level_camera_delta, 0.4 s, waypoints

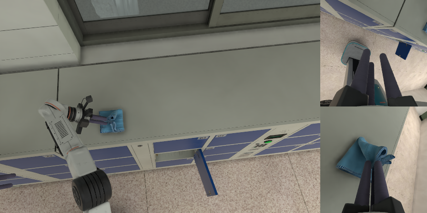R -259 1093 370, 75 66 5, 66 -75 5, 10. L -603 1011 96, 26 94 23, 70 -34 62, 30. Camera 2153, 0 93 37, 100 0 0

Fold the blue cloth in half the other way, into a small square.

R501500500500500500495 L502500500500500500500
